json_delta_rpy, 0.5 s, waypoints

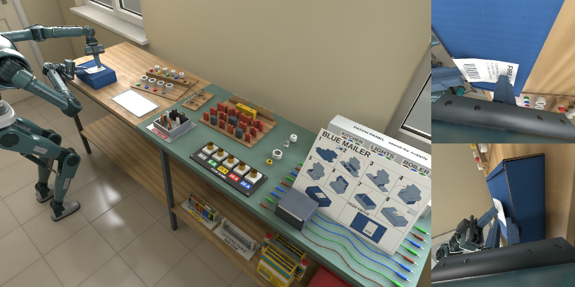R 452 -39 917, 93 2 -38, -38 1 -93, 14. L 547 -40 911, -18 -47 -87, 98 -20 -9, 0. Base. Camera -192 -1752 1810, 54 51 -67, 69 -72 1

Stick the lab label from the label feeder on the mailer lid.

{"right": {"position": {"x": -38.4, "y": -0.3, "z": 12.3}}, "left": {"position": {"x": -7.7, "y": 0.8, "z": 3.0}, "rotation": {"roll": 0.4, "pitch": 0.3, "yaw": 0.0}}, "base": {"forward": -0.1, "left": 0.1, "turn_left": 0.0}}
